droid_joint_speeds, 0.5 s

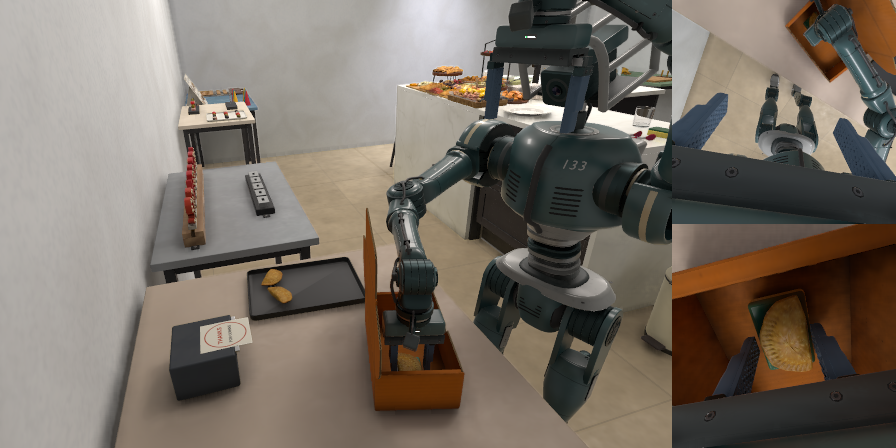R joints 79 -2 -85 51 78 -87 -2, 549 32 37, 0 0 -100, 83 -56 1, 54. L joints 152 8 -130 48 -29 115 -148, 437 125 524, 0 0 -100, 0 -100 0, 110. Torso joints 501. Base. Camera 1015 470 657, -51 -74 -44, -82 58 -3

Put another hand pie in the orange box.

[0.16, 0.05, 0.12, 0.16, 0.07, -0.21, 0.09, 0.51, 0.00, 0.00, 0.00, 0.00, 0.00, 0.00, 0.00, 0.00, 0.000, 0.000, 0.000, 0.000]
